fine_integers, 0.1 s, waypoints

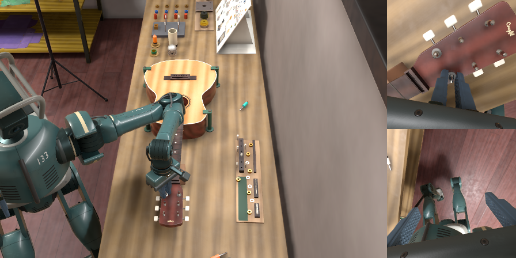R 323 -140 1132, 0 0 -100, 0 -100 0, 110. L 303 383 901, 0 1 -100, 28 -96 -1, 13. Base. Camera 1218 14 2132, -64 34 -69, 48 88 -2
32339,-13975,113184,-31397,7,-13,11000,30310,38271,90092,-30993,-4485,-7,1300,0,0,0

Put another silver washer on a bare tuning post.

32363,-13962,113170,-31399,6,-8,11000,30345,38279,90140,-31071,-4534,-130,2100,9,-40,-10
